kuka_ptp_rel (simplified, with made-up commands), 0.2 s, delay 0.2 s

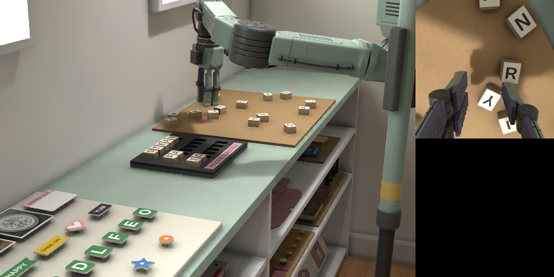R joints -72 98 85 95 84 93 67, 722 223 74, 4 3 -100, 100 0 4, 39. Torso joints 554. Base. Camera -855 1239 547, 80 -52 -30, -54 -84 0

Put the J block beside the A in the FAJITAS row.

PTP_REL {A1 8.34, A2 -0.38, A3 1.26, A4 -8.37, A5 1.11, A6 -0.59, A7 5.14}
